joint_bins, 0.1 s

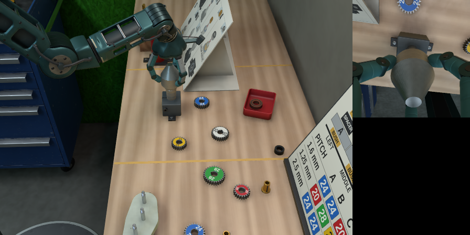R joints 2 27 76 27 -74 136, 584 35 132, 0 0 -100, -75 -67 0, 52, tips 0 -32 151, 31 18 152, -30 17 152. Torso joints 841. Base. Camera 182 -833 858, 32 66 -68, 89 -46 -3

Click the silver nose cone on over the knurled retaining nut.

128 128 123 129 132 126 63 128 128 128 128 128 128 128 128 128 128 128 128 128
